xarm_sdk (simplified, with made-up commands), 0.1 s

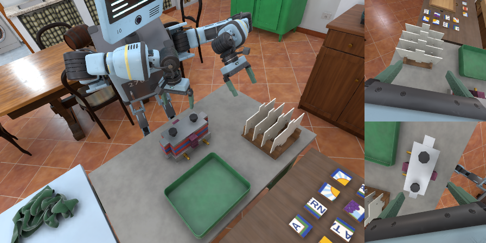R 455 66 241, 0 0 -100, -70 -72 0, 110. L 504 362 232, 63 16 -76, 25 -97 1, 110. Base. Camera 1068 -92 810, -66 17 -73, 39 91 -14
right.set_servo_cartesian([454.5, 66.2, 240.9, 180.0, -0.2, -44.3])
right.set_gripper_position(850)
left.set_servo_cartesian([504.0, 361.7, 231.6, 179.6, -40.5, 14.7])
left.set_gripper_position(850)
base.move(0.0, 0.0, 0.0)

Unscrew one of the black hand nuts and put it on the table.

right.set_servo_cartesian([466.2, 90.1, 235.9, 180.2, 0.3, -63.2])
left.set_servo_cartesian([503.7, 361.7, 231.7, 179.5, -40.6, 14.7])
base.move(-0.1, 0.0, 0.0)
